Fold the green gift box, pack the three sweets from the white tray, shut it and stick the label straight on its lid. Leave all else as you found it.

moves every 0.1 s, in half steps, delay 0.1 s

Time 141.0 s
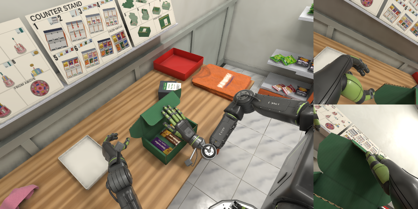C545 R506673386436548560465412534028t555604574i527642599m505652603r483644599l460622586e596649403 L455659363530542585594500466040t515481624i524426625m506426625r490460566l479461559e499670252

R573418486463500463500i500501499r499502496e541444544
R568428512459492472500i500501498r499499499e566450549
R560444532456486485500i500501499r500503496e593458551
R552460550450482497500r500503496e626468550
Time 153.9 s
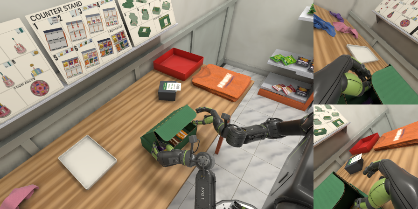C545 R541673401414535538541500591070t515504625i524589626m507588626r490540566l479539559e634687387 L492673363456533583588500547000t516461624i525448625m505448624r490457556l478458551e529694268

R570482532503490497500e594470528
R542470532507472486500e588440556
R506454519509452477500e569416573 Li496511496
R483444508511438475500e557398580
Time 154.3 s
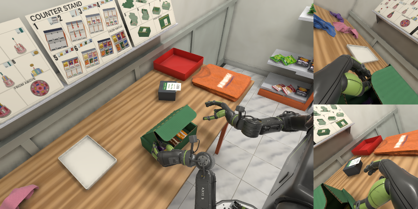C545 R552666406412542521520493598078t515500625i524593626m507593626r490540566l479539559e655676396 L492673363455533583588500547000t516461624i524447625m505448625r490457556l478458551e530694268

R474442502512432471500e547386576
R469440501514430470500e535382564 Li497512494
R467438501512432471500
R465440498512436469500
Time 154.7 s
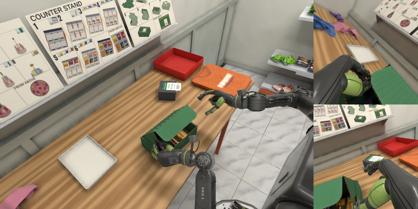C545 R547656405420558487473484595078t515500625i524593626m507593626r490540566l479539559e662658408 L492673363455533583588500547000t515461624i524448625m505448625r490457556l478458551e529694268

R457444493513440468500t500499500i500501500m500501500
R442454480517452464500
R427466467520464459500
R414482452523478454500
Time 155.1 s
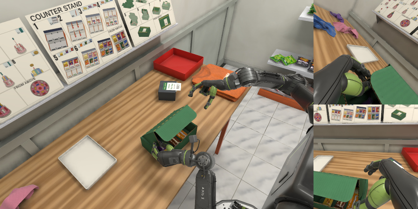C545 R536646400453582467432489572080t515500625i524594626m507594626r490540566l479539559e643642418 L492673363455533583588500547000t515461624i524448625m505448625r490457556l478458551e529694268

R403494442528490451500e315444496
R397502435534498449500e313430472
R399508434534504451500t500503500i500497500m500496500
R420516444528504461500
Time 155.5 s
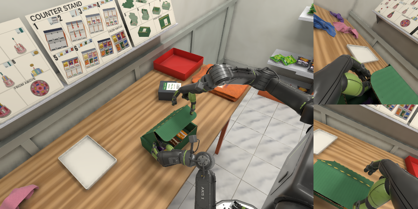C545 R518647389484597484427499568080t515500625i524594626m507594626r490540566l479539559e612632416 L492673363455533583588500547000t515461624i524448625m505448624r490457556l478458551e530694268

R445526457520504471500i500496500
R476536473513504485500i499500500
R499542484t500509500i499496500m500495499r500500498l500500499 Lt496474488i497512495
R507528492t500501500i500499500m500498500r500499500l500500501
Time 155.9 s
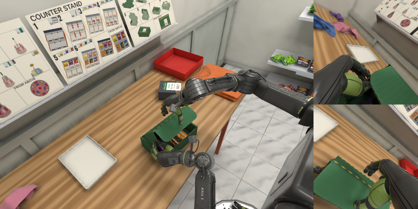C545 R508654381503600497429504570073t515503625i523591626m507590625r490540566l479539559e589625404 L492673363456533583588499547000t515461624i524448625m505448625r490457556l478458551e530694268

Rt500509500i500494500m500495500r500500498l500500499
R502500500500500500500t500496499i501501499m500503500r500500501l500500501
Ri500502500
Rt500494499
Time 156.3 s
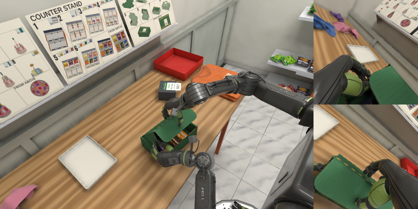C545 R509657381503600497429504570069t515505624i524589625m507589625r490540566l479539560e590627404 L492673363456533583588499547000t515460624i525447625m505448625r490457556l478458551e530694268

Rt500498500i500501500
hold
R500498502t500501500
Rt500501500 Lm501505498
hold
